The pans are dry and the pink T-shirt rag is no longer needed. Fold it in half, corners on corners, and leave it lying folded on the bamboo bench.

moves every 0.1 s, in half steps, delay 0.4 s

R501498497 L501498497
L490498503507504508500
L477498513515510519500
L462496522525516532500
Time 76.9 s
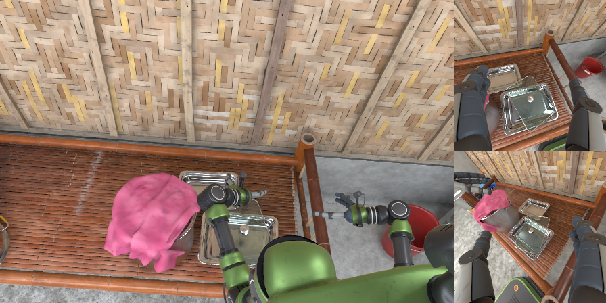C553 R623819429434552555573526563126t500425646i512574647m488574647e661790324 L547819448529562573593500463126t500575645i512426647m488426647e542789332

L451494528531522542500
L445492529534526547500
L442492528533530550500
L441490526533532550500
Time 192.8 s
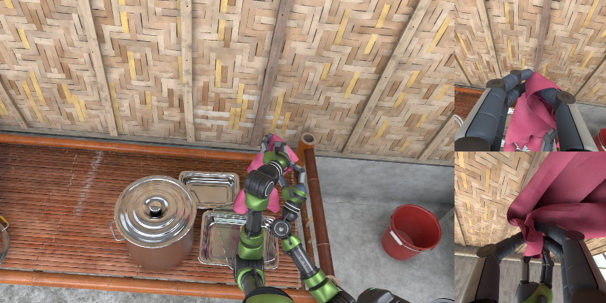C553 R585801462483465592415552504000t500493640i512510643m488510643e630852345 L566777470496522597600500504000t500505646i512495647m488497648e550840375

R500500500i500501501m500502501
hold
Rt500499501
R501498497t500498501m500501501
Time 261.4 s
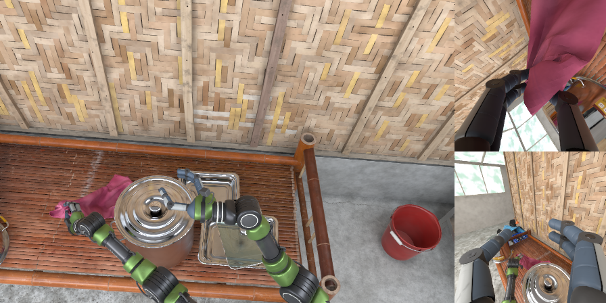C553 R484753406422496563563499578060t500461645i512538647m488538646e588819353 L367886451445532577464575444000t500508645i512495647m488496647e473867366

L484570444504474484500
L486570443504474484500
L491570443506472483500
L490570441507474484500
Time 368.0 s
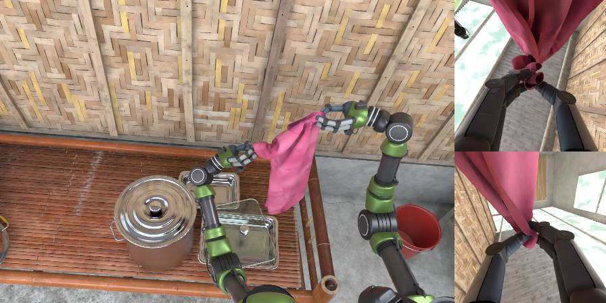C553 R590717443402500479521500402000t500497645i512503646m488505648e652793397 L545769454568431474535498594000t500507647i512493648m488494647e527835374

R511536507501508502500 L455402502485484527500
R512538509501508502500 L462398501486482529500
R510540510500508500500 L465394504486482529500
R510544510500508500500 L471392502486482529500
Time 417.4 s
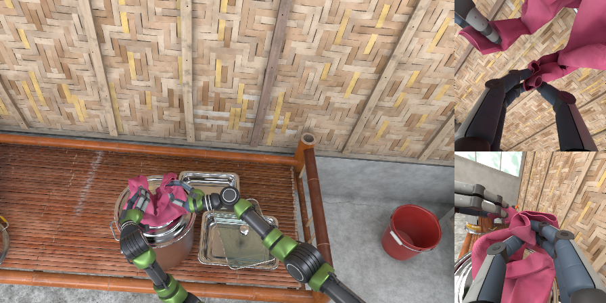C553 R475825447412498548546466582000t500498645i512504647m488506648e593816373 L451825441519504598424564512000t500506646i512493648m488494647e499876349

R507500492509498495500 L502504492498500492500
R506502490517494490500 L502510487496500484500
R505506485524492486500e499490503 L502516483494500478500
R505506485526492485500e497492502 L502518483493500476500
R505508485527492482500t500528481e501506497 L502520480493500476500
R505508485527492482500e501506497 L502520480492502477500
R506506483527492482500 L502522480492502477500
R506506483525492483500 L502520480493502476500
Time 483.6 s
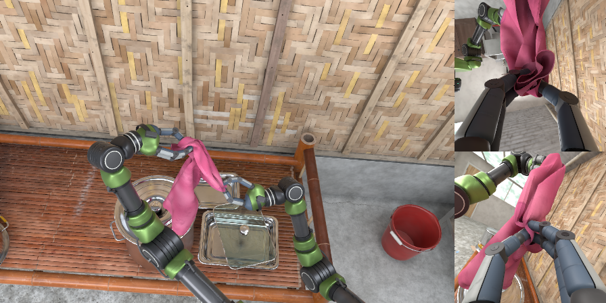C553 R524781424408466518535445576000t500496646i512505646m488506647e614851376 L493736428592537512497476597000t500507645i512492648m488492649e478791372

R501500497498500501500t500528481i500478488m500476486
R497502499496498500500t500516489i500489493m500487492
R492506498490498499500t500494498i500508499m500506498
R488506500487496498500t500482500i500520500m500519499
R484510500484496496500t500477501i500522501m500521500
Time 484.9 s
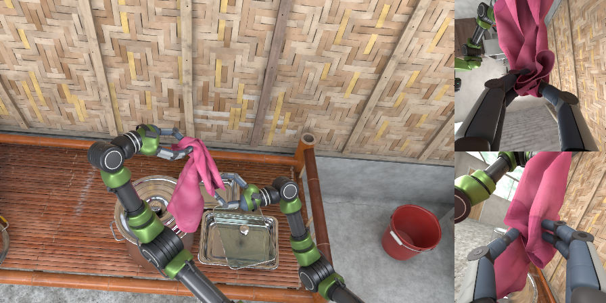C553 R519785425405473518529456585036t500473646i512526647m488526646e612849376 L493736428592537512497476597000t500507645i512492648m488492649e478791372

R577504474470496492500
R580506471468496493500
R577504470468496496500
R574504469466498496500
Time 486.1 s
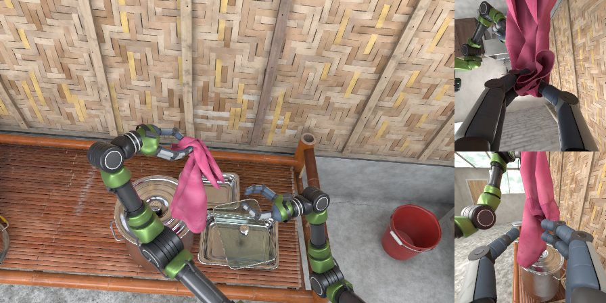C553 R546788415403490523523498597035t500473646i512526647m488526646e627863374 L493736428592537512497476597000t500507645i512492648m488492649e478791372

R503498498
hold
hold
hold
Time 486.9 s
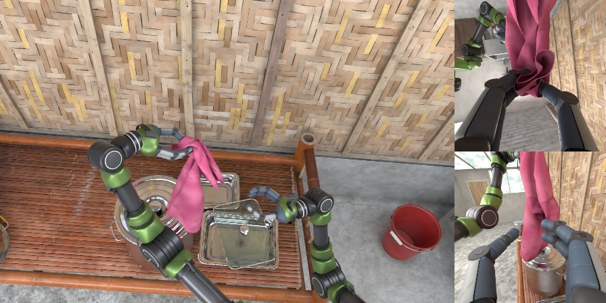C553 R547788414403491522522500598035t500473646i512526647m488526646e627863374 L493736428592537512497476597000t500507645i512492648m488492649e478791372

hold
hold
hold
hold
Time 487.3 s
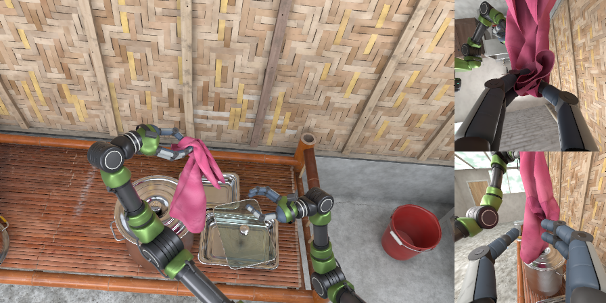C553 R547788414403491522522500598035t500473646i512526647m488526646e627863374 L493736428592537512497476597000t500507645i512492648m488492649e478791372

hold
hold
hold
hold
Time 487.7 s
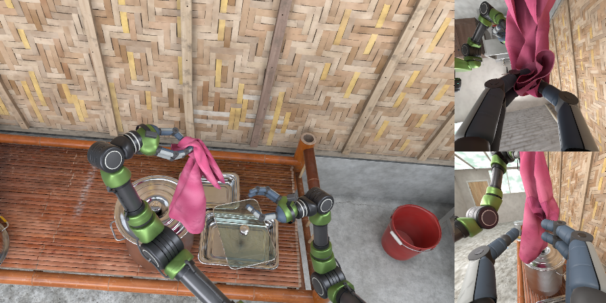C553 R547788414403491522522500598035t500473646i512526647m488526646e627863374 L493736428592537512497476597000t500507645i512492648m488492649e478791372

hold
hold
hold
hold
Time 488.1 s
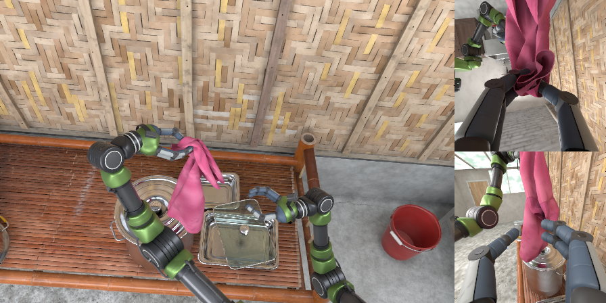C553 R547788414403491522522500598035t500473646i512526647m488526646e627863374 L493736428592537512497476597000t500507645i512492648m488492649e478791372

hold
hold
hold
hold
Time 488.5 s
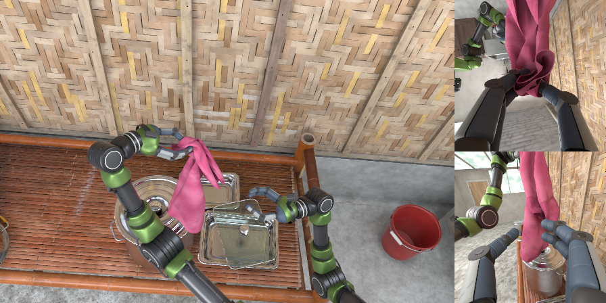C553 R547788414403491522522500598035t500473646i512526647m488526646e627863374 L493736428592537512497476597000t500507645i512492648m488492649e478791372

hold
hold
hold
hold
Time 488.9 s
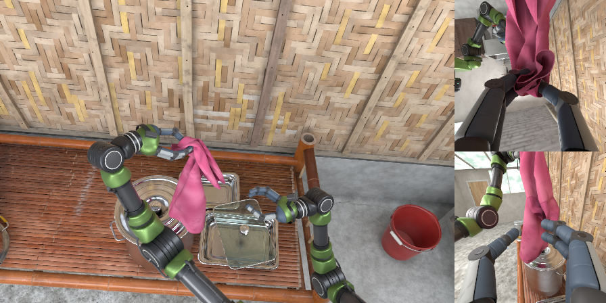C553 R547788414403491522522500598035t500473646i512526647m488526646e627863374 L493736428592537512497476597000t500507645i512492648m488492649e478791372

R503488494500502500500 L497496499501488497500
R503478489 L493496504500476496500
R500466484500504500500 L486494508499466494500
R499460482500506500500 L484494512498460492500
R501454481500508500500 L483494514497456490500
R502452480500506500500 L481494515497454490500
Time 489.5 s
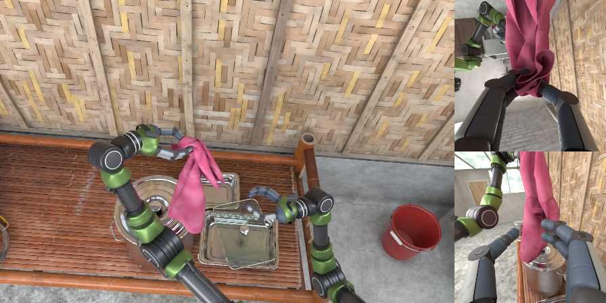C553 R548787414403491523523500597035t500473646i512526647m488526646e627863374 L493736428592537515494476597000t500507645i512492648m488492649e478793372

R502450480500506500500 L482494517495454491500
R501450481499506498500 L481496520496454493500
R501448481499506498500 L482496522496454493500
R501446481500506500500 L482496522498454492500
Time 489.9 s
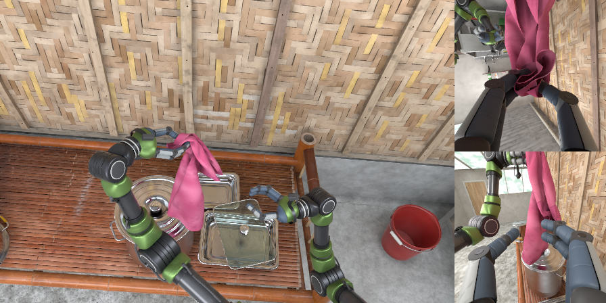C553 R547780411404492526526500597035t500473646i512526647m488526646e624859376 L489736431587533536470479593000t500507645i512493648m488492648e475799370

R502444480500506500500 L482496524499456489500
R502440478500508500500 L483498526499456487500
R499438478500508500500 L481500527500456484500
R496436477500508500500 L482500529501458481500
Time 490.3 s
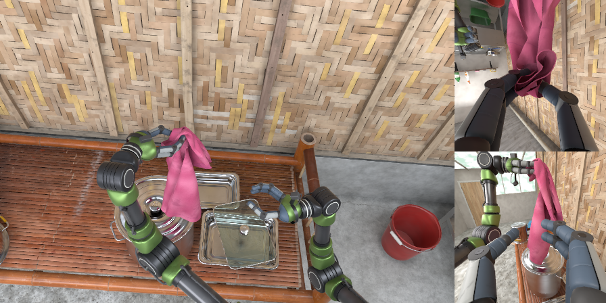C553 R547772408405493529529500596035t500473646i512526647m488526646e621854378 L485735436576530558445483582000t500507645i512493648m488492648e475802371

R494436478500506500500 L482500529502458478500
R491434480500506500500 L483500530501460477500
R489436481499506498500 L484500532501460477500
R489434481499508498500 L483500535502460478500
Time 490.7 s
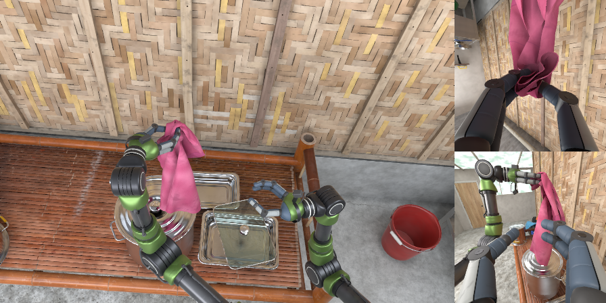C553 R547760405406493534534500594035t500473646i512526647m488526646e618847380 L481735442559524578422490562000t500507645i512493648m488492648e478807373

R487434482500508500500 L481500536502458478500
R485434481500508500500 L482500538502458480500
R484434484500506500500 L481502539500458479500
R480434486502506499500 L483502542502458478500
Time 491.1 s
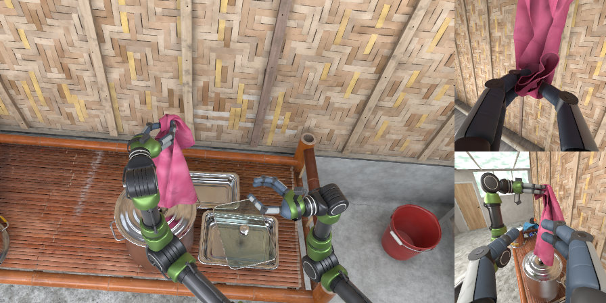C553 R545749402408494538538500593035t500473646i512526647m488526646e612837382 L477736448541516590409502541000t500507645i512493648m488492648e482810378

R478434490500506500500 L480502546502460476500
R475434493500508500500 L479502549506462474500
R470434496500508500500 L478504550510468469500
R467436498500508500500 L476506551513472467500
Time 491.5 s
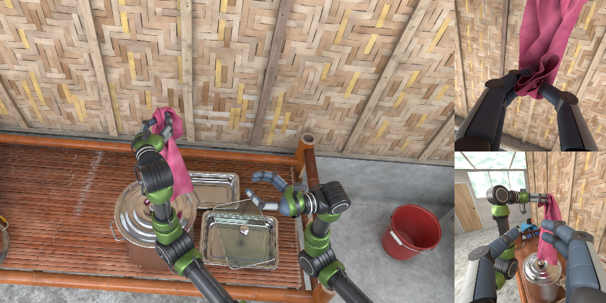C553 R542740400409494541541500591035t500473646i512526647m488526646e607826382 L473736455522513597403512521000t500507645i512493648m488492648e490811385

R462440498500506500500 L476506551518476467500
R461444499500506500500 L476506551521478465500
R459446500500508500500 L478508550521478465500
R456448500500508500500 L479508551520476466500
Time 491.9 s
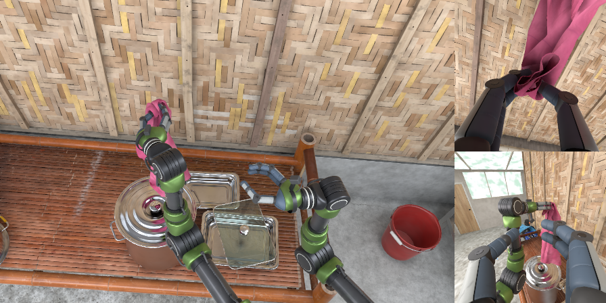C553 R536727400411495545545500589035t500473646i512526647m488526646e601815380 L468737465501505600405531499000t500507645i512494647m488492648e497811390

R453452499500508500500 L479508551519474464500
R452456500500506500500 L479506551517474465500
R450458501500506500500 L479508551519474464500
R446458503500506500500 L477510552520476466500
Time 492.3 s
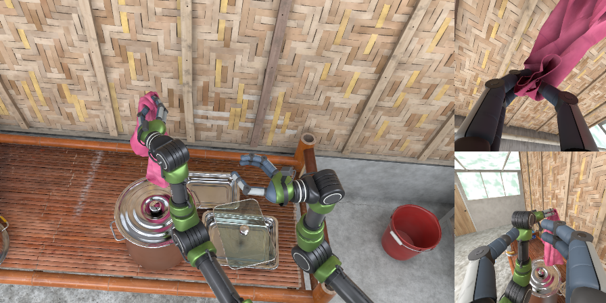C553 R529719400413496548548500587035t500473646i512526647m488526646e596805376 L463738473490496599413548493000t500507645i512494647m488492649e501812392

R442462503500508500500 L476514555521480465500
R438466505500508500500 L474514556524484466500
R437470503502508499500 L473518554526490465500
R438472505500508500500 L472520553529494465500
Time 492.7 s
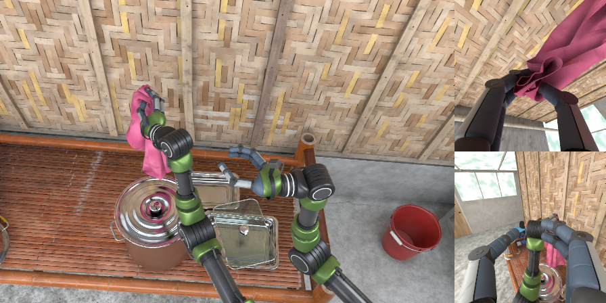C553 R520711401415496552552501586035t500473646i512526647m488526646e592796371 L459740482473489596427567487000t500506645i512494647m488492648e506810395

R438476505500508500500 L473522550530496464500
R438478505 L475524549531498466500
R437480506501506502500 L475528549531498466500
R436482509501506502500 L475530549531498466500
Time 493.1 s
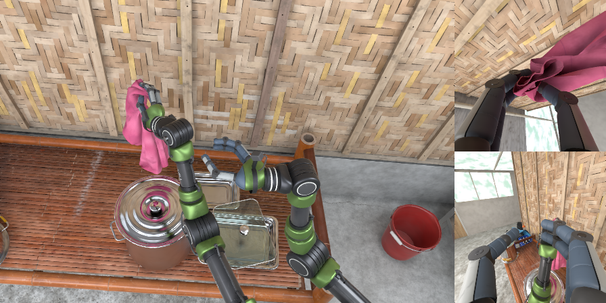C553 R509706403417497556556500583035t500473646i512526647m488526646e588787365 L453743492462483591443582492000t500506645i512494647m488492648e508806396

R434486510501508502500 L477530548531498466500
R436490509500508500500 L478528542530498467500
R447492507 L483526535524498473500
R461494504502504499500 L489520525519500477500
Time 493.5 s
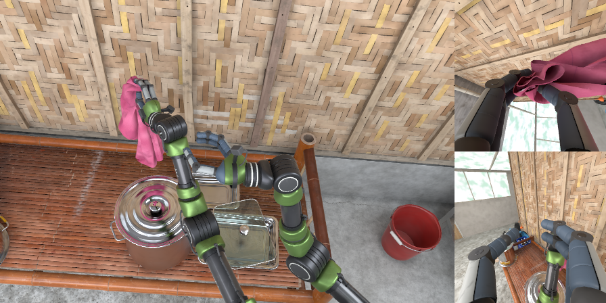C553 R496702405420497559559500581035t500473646i512526647m488526646e586778360 L447748503455474585464593509000t500506644i512494647m488492648e507805396

R479496500 L495512515511500487500
R492498498501502502500
L501498497
hold
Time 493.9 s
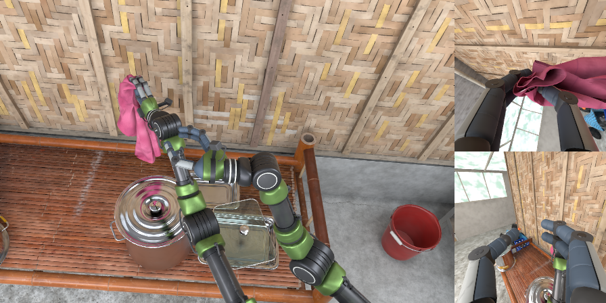C553 R486701407422497562562500578035t500473646i512526647m488526646e587768354 L443754510449469580480595524000t500506644i512494647m488492648e507801396

hold
hold
hold
L504496495
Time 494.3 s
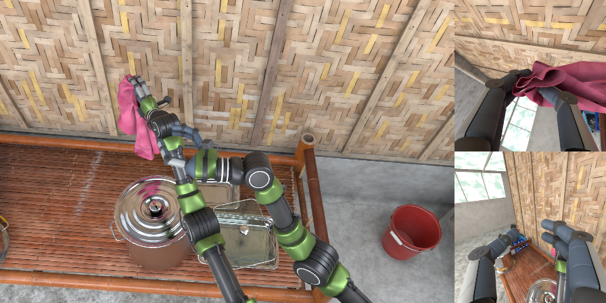C553 R484700407422496563563500578035t500473646i512526647m488526646e588766353 L443754511448469580483595526000t500506644i512494647m488492648e507801396

L504494495
hold
hold
hold
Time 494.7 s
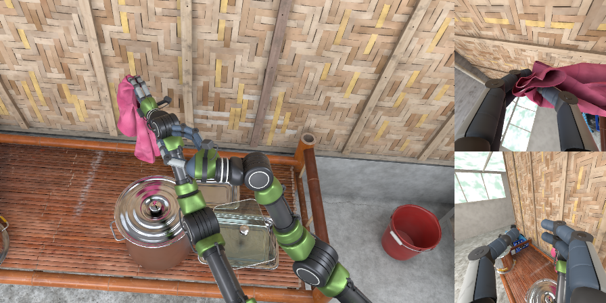C553 R484700407422496563563500578035t500473646i512526647m488526646e588766353 L443754511448469580483595526000t500506644i512494647m488492648e507801396

hold
hold
hold
hold
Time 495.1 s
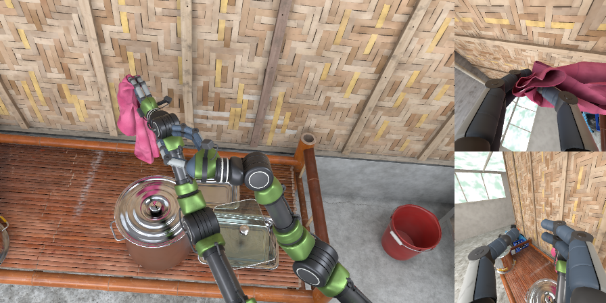C553 R484700407422496563563500578035t500473646i512526647m488526646e588766353 L443754511448469580483595526000t500506644i512494647m488492648e507801396

hold
hold
hold
hold
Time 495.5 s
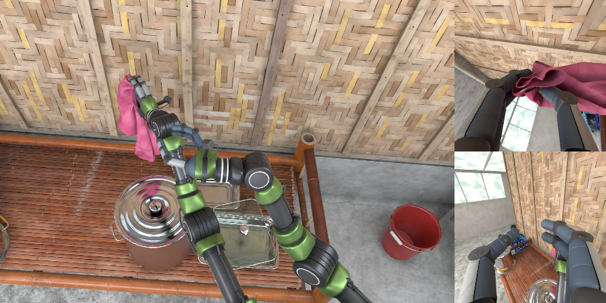C553 R484700407422496563563500578035t500473646i512526647m488526646e588766353 L443754511448469580483595526000t500506644i512494647m488492648e507801396

hold
hold
hold
hold
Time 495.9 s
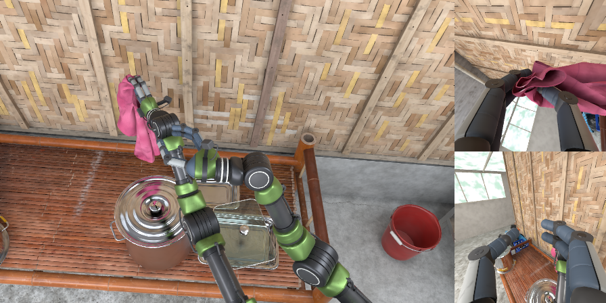C553 R484700407422496563563500578035t500473646i512526647m488526646e588766353 L443754511448469580483595526000t500506644i512494647m488492648e507801396

hold
hold
hold
hold
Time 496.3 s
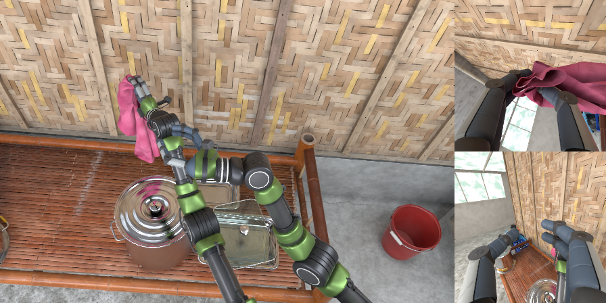C553 R484700407422496563563500578035t500473646i512526647m488526646e588766353 L443754511448469580483595526000t500506644i512494647m488492648e507801396

hold
hold
hold
hold
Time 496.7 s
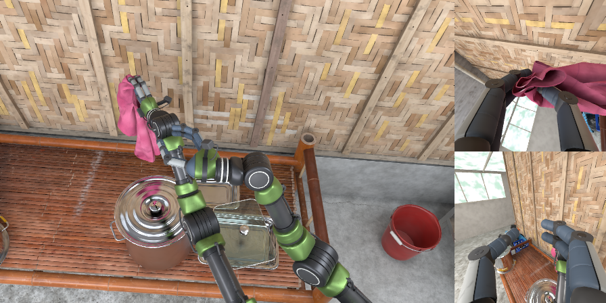C553 R484700407422496563563500578035t500473646i512526647m488526646e588766353 L443754511448469580483595526000t500506644i512494647m488492648e507801396

hold
hold
hold
hold
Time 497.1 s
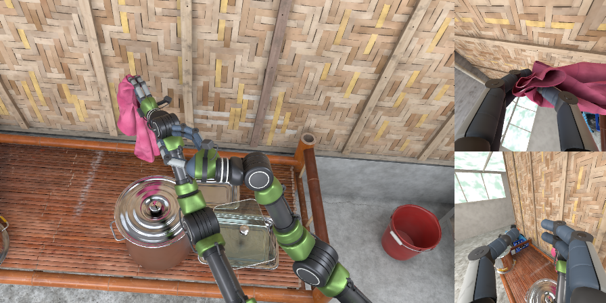C553 R484700407422496563563500578035t500473646i512526647m488526646e588766353 L443754511448469580483595526000t500506644i512494647m488492648e507801396

hold
hold
hold
hold
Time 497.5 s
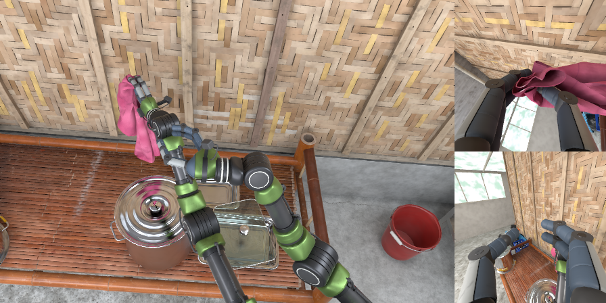C553 R484700407422496563563500578035t500473646i512526647m488526646e588766353 L443754511448469580483595526000t500506644i512494647m488492648e507801396

hold
hold
hold
hold
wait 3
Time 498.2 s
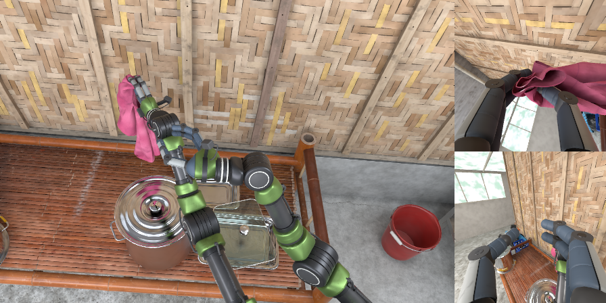C553 R484700407422496563563500578035t500473646i512526647m488526646e588766353 L443754511448469580483595526000t500506644i512494647m488492648e507801396

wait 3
L496520509
L490544522499498498500
L486566529496496498500
L490572527495496496500
L493576520493496495500
L495576515492498493500
